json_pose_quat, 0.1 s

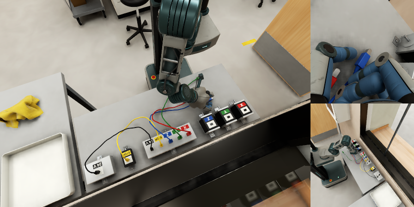R 464 6 17, -3 69 -72, 100 4 0, 31, tips 0 -26 157, -17 0 122, 0 24 157, 23 0 93. Base. Camera 692 -316 717, -38 7 -92, 27 96 -4
{"arm": {"position": [0.464, 0.006, 0.017], "rotation": [0.270, -0.642, -0.669, -0.259], "gripper": 0.031, "thumb": [0.000, -0.026, 0.157], "index": [-0.017, 0.000, 0.122], "middle": [0.000, 0.024, 0.157], "ring": [0.023, 0.000, 0.093]}, "base": [0.000, 0.000, 0.000]}

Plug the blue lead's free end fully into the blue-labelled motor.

{"arm": {"gripper": 0.028, "thumb": [0.000, -0.022, 0.157], "index": [-0.024, 0.000, 0.107], "middle": [0.000, 0.020, 0.157], "ring": [0.023, 0.000, 0.098]}}
